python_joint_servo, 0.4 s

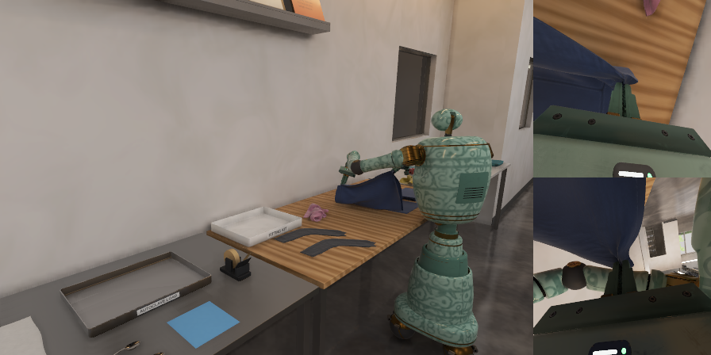R joints 65 -1 -72 107 110 -58 -16, 224 229 284, -51 80 -32, -84 -54 0, 4. L joints 70 42 -59 75 109 -148 28, 538 415 134, -13 41 -90, 81 56 14, 3. Torso joints 324. Base. Camera -1582 1438 706, 95 -21 -22, -22 -98 -1
right.servo_j([1.141, -0.023, -1.263, 1.862, 1.922, -1.011, -0.277])
right.gripper.move(0.004)
left.servo_j([1.229, 0.740, -1.028, 1.315, 1.896, -2.589, 0.493])
left.gripper.move(0.003)
torso.move(0.324)
base.move(0.000, 0.000, 0.000)

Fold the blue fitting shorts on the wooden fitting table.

right.servo_j([1.141, -0.022, -1.262, 1.863, 1.924, -1.011, -0.279])
right.gripper.move(0.002)
left.servo_j([1.228, 0.739, -1.027, 1.315, 1.896, -2.590, 0.493])
